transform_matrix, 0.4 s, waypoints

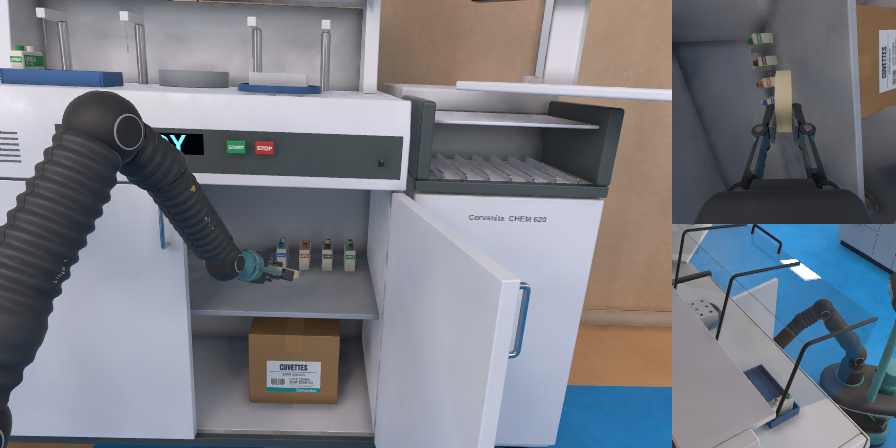R 742 243 547, 84 35 -41, -38 -16 -91, 18. Camera 20 -645 1018, 69 66 -29, 70 -72 4
matrix: 0.383 -0.378 0.843 0.742 -0.924 -0.161 0.347 0.243 0.004 -0.912 -0.411 0.547; gripper: 0.018

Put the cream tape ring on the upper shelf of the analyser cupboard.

matrix: 0.367 -0.392 0.843 0.787 -0.930 -0.158 0.332 0.284 0.003 -0.906 -0.423 0.494; gripper: 0.000
